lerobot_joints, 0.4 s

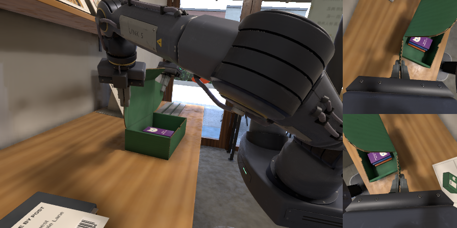R joints 41 40 71 87 -42 68 -32, 534 -162 1001, 21 39 -89, 89 -45 2, 2. L joints 34 55 81 73 -54 83 -42, 570 150 1000, 12 -43 -90, -97 -23 -2, 2. Torso joints 447. Base. Camera 355 634 1125, 15 -95 -28, -98 -18 9
{"right_j1.pos": 40.7, "right_j2.pos": 40.0, "right_j3.pos": 71.2, "right_j4.pos": 86.8, "right_j5.pos": -42.1, "right_j6.pos": 68.2, "right_j7.pos": -32.2, "right_grip.pos": 2, "left_j1.pos": 34.2, "left_j2.pos": 55.2, "left_j3.pos": 80.6, "left_j4.pos": 72.8, "left_j5.pos": -53.9, "left_j6.pos": 83.4, "left_j7.pos": -41.6, "left_grip.pos": 2, "t1.pos": 447.1, "forward.pos": 0.0, "left.pos": 0.0, "turn_left.pos": 0.0}

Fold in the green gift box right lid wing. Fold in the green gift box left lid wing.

{"right_j1.pos": 40.0, "right_j2.pos": 32.5, "right_j3.pos": 68.0, "right_j4.pos": 95.2, "right_j5.pos": -44.0, "right_j6.pos": 59.2, "right_j7.pos": -10.0, "right_grip.pos": 0, "left_j1.pos": 37.4, "left_j2.pos": 49.1, "left_j3.pos": 79.1, "left_j4.pos": 83.3, "left_j5.pos": -55.3, "left_j6.pos": 74.1, "left_j7.pos": -20.1, "left_grip.pos": 0, "t1.pos": 445.7, "forward.pos": 0.0, "left.pos": 0.0, "turn_left.pos": 0.0}
